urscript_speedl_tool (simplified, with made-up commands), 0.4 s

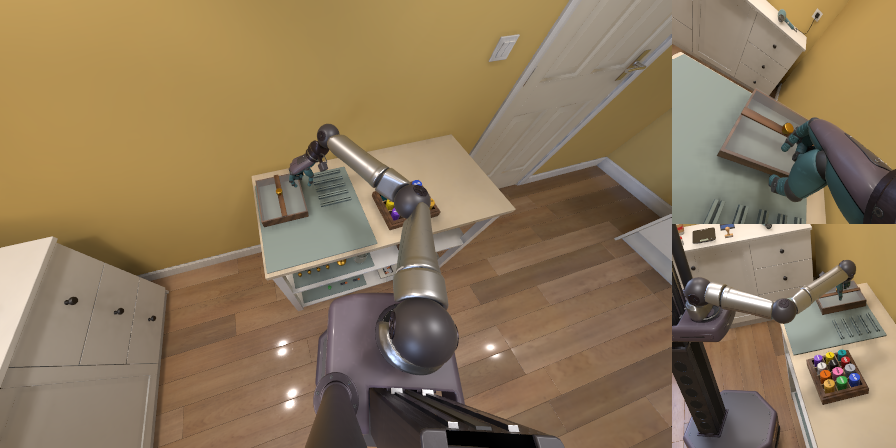R -136 695 605, 0 100 -1, -99 0 -11, 25, tips 15 19 124, 15 74 125, 6 43 75, -10 40 66, -21 39 60. Base. Camera 812, 0 86 51, 100 0 0

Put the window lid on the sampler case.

speedl(in_tool([-0.026, 0.180, 0.007, 0.00, 0.00, -0.31]), a=5)
rq_move(189)
set_thumb([0.000, 0.000, 0.000])
set_index([0.000, 0.000, 0.000])
set_middle([0.000, 0.000, 0.000])
set_ring([0.000, 0.000, 0.000])
set_little([0.000, 0.000, 0.000])
set_base([0.000, 0.000, 0.000])
